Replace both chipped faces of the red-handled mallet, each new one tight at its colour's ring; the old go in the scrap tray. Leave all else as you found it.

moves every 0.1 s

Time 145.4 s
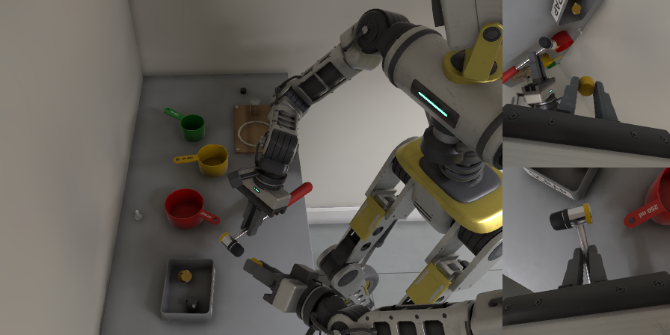C548 R499732418470591470438505578011e527712499 L501701376432526568438430465024e592641322

R497464490488529489500e504507470
R496468489486534487500e506508467
R496470488485536486500e503504469
R496471488484537485500e492495478
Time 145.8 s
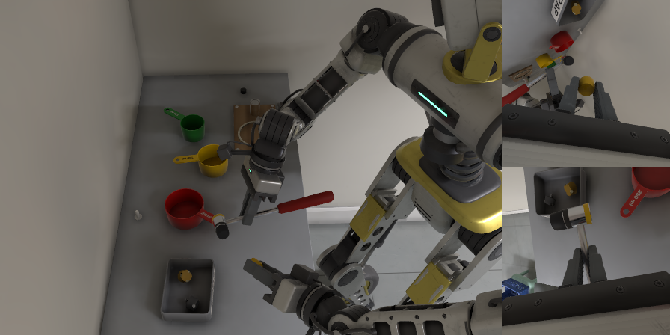C548 R498718413471590466484530594011e528714486 L501701376432526568438430465024e592641322

R496470488484537484500e482486486
R496470488485536484500e478481490
R496470488485536483500e478479491
R496470489485536483500e479478492
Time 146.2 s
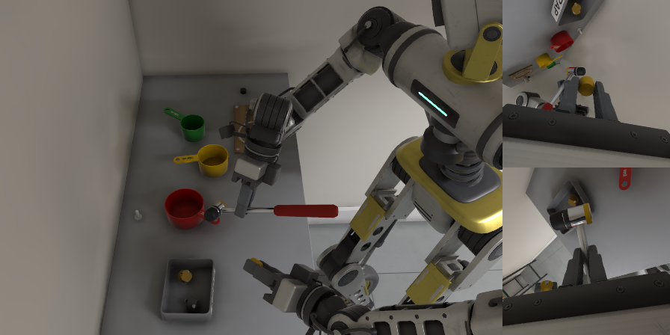C548 R496705408473588461544547577011e520707480 L501701376432526568438430465024e592641322

R496470489486536482500e479477493
R496471488486536482500e479475494
R495474486486536481500e481476496
R494479485486536481500e484477497
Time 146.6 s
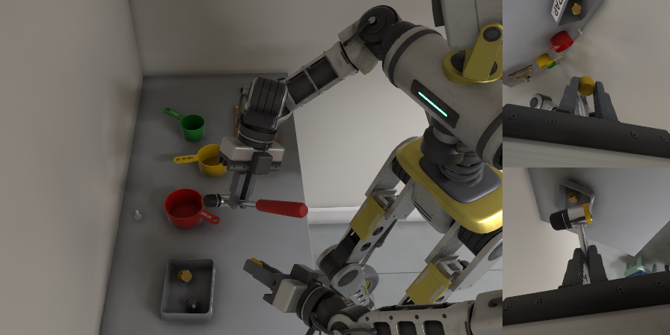C548 R494693403475587457586540530011e511696477 L501701376432526568438430465024e592641322

R491489481486535480500e487480500
R489499477486535480500e491485500
R487505475486535479500e499496492
R486507474487535479500
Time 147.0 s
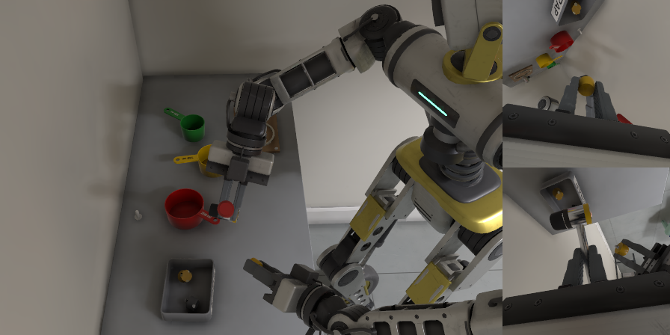C548 R489691393477585452596511474011e507690475 L501701376432526568438430465024e592641322

R487509474488534479500
R488509476488531480500
R490506482491524485500
R494504489494515491500
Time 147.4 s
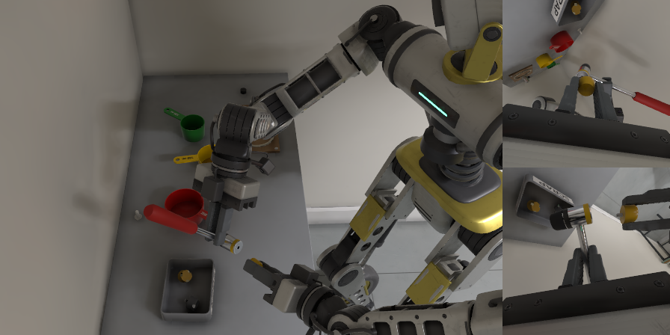C548 R484695383479583448574479436011e512694466 L501701376432526568438430465024e592641322

R498501494497507496500
hold
R500499500
hold
L499500500
